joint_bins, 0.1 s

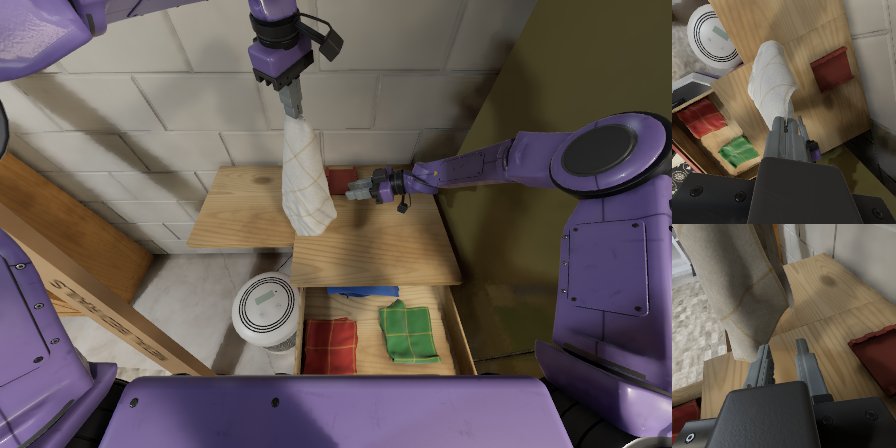R joints 122 16 18 87 77 -55 -118, 592 -48 1045, 19 89 -42, 98 -21 0, 26. L joints 153 0 29 67 10 -93 110, 571 85 1301, 21 0 -98, 80 -58 17, 2. Torso joints 825. Base. Head 0 54. Camera 123 0 1531, 58 0 -81, 0 -100 0

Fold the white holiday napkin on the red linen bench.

128 128 128 128 128 128 128 72 128 128 128 128 128 128 128 0 128 128 128 128 128 128
